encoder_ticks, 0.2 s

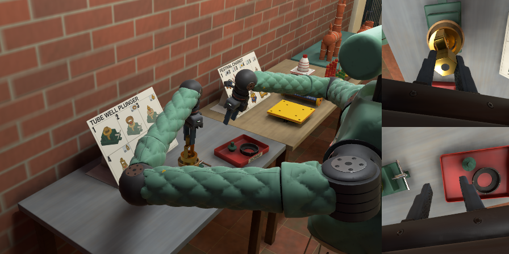R joints 43 68 -40 133 -115 98 67, 609 -371 203, 29 -7 -96, -24 -97 0, 45. L joints 78 15 -79 101 79 -100 145, 691 -147 194, 0 0 -100, 88 -48 0, 29. Torso joints 683. Camera 80 1105 1008, 38 -79 -48, -89 -45 2
2533,2824,1598,3564,738,3166,2811,45,2934,2214,1154,3194,2949,911,3699,29,683

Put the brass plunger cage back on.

2533,2824,1598,3565,738,3166,2811,45,2920,2215,1146,3193,2934,921,3697,0,683
